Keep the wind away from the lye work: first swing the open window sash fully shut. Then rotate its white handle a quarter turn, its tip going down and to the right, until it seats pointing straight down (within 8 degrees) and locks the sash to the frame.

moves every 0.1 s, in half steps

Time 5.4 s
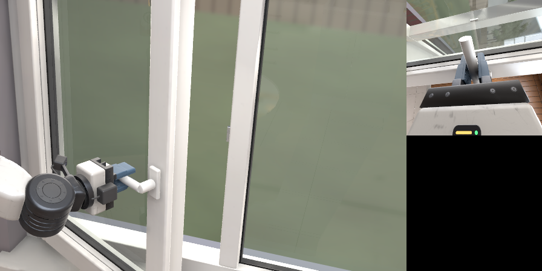C525 R469654531570500572500400500017e285610503

R561496564500478500500
R568496577500474500500
R568496584500474500500
R563496587500474500500
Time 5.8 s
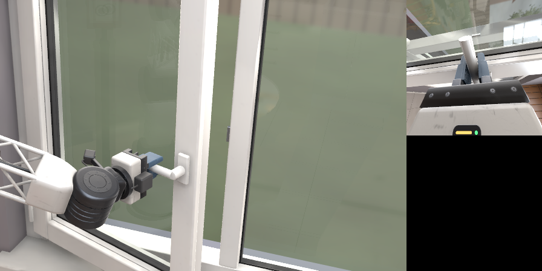C525 R483654546555500584500400500017e304614504

R558496591502474499500
R553496590502476499500
R545496586500478500500
R536496573500482500500
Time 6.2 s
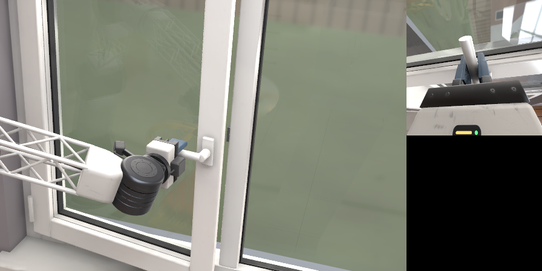C525 R493654563540500592500400500017e323620509

R526496560500486500500
R518496546500490500500
R513496535500492500500
R509496530
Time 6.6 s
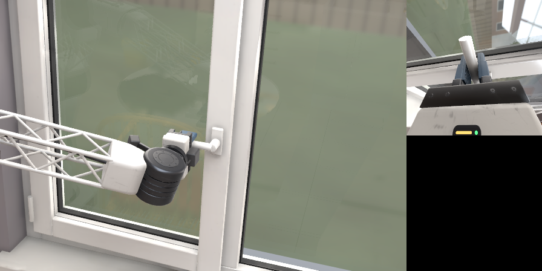C525 R498654575529500596500400500017e332624512

R508496524500498500500
hold
R501496504
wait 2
R501496509
R503496515
hold
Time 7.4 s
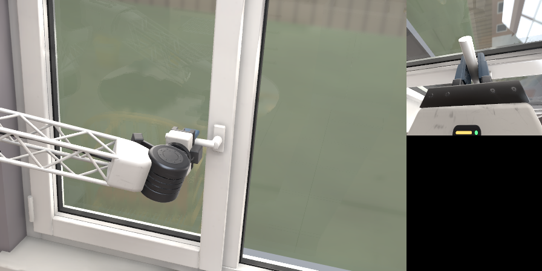C525 R500654579527500596500400500017e334624513

R503496515
hold
hold
R501500512499500491500
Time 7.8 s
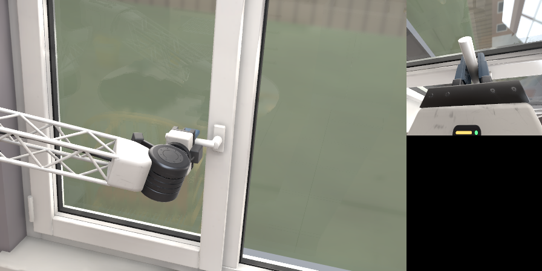C525 R500654579528500596500400500017e334624513

R503506510495500484500
R504518509491498467500
R507530507486498453500
R511538505483500446500
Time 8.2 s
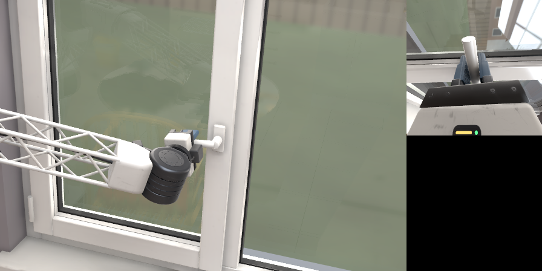C525 R500656579527500596482402505020e335625513

R515540504483502443500
R518540502483502443500
R523538501483500443500
R524536500481500442500
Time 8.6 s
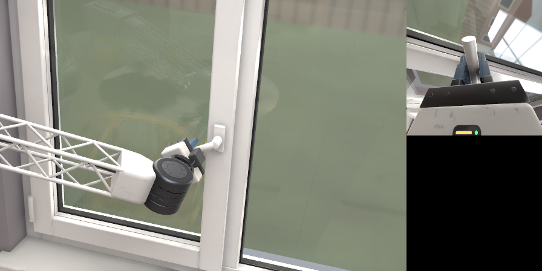C525 R502662579527499596446417515020e337626513

R529532499481500442500
R530530498483500443500
R534526495483500443500
R534522495483500443500
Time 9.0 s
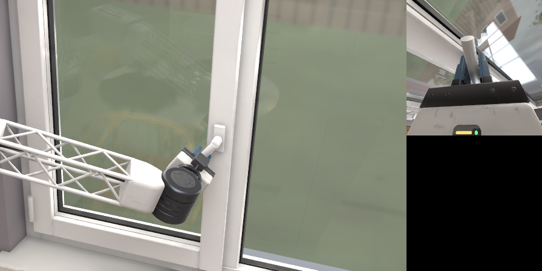C525 R507667578527500596418447523019e343629513

R535518494483502443500
R535514494483502443500
R535512494483500446500
R531508495486500453500
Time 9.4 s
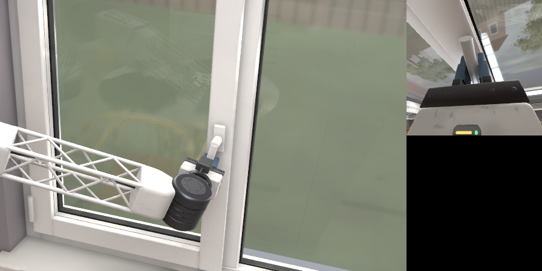C525 R512669576527500596406479527018e348632513

R525504497489500461500
R519504499492500471500
R516502501494502482500
R511502502497502490500
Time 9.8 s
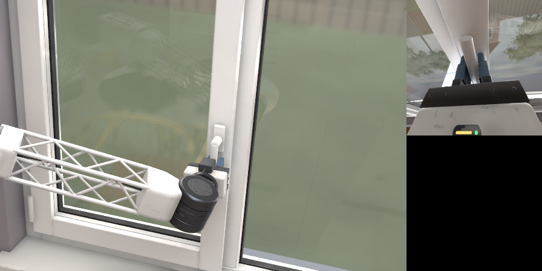C525 R515670575527500596404503527018e350634513

hold
hold
R511502502500500493520
hold
hold
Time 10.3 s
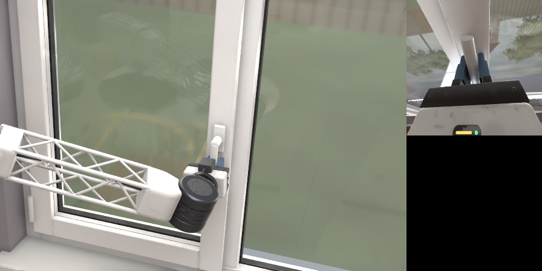C525 R515670575527500596404504527018e350634513

hold
hold
hold
R497502492500500500540
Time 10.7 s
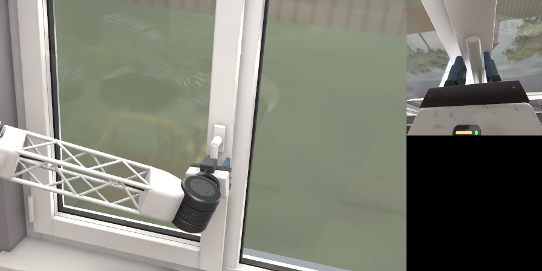C525 R517670575527500596404506527038e352635513

R490500480500500503540
R482498458501500504540
R475498432501500504528
R471498412
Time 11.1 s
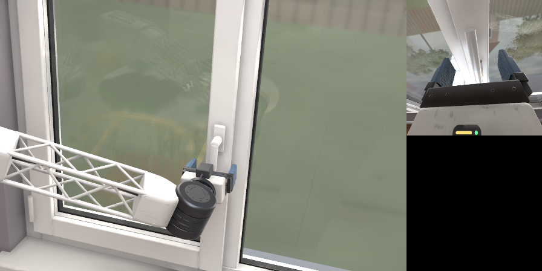C525 R514670569527500596404504527088e348633509

R469496409
R475500422
R483500446
R492502469
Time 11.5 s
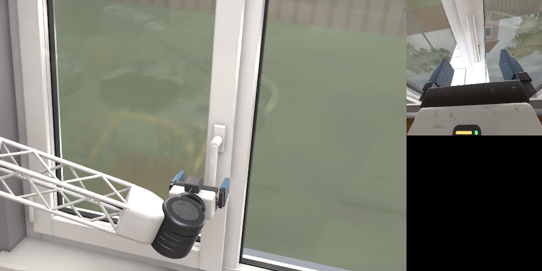C525 R508669550528500596404504528094e343630504

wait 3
R500500500
hold
hold
R500502500
hold
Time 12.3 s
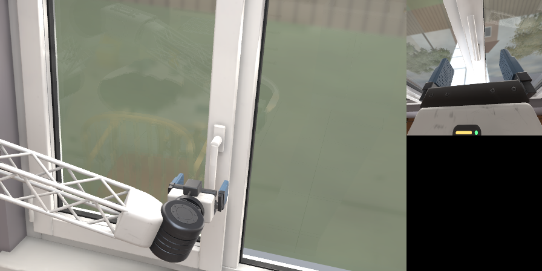C525 R508670549527500596404503527094e343630503

hold
hold
hold
hold
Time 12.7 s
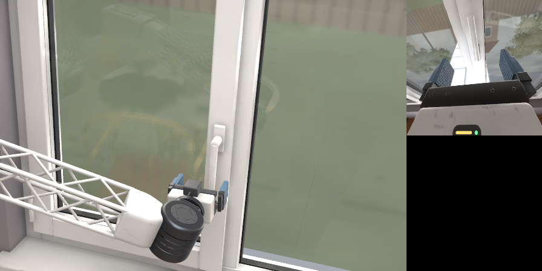C525 R508670549527500596404503527094e343630503

hold
hold
hold
hold
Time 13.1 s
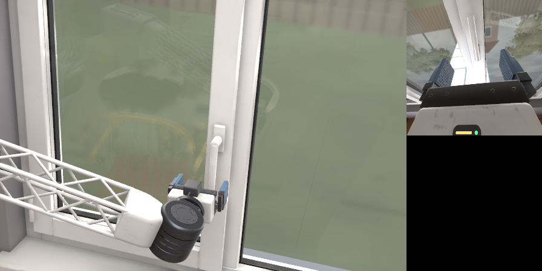C525 R508670549527500596404503527094e343630503

done
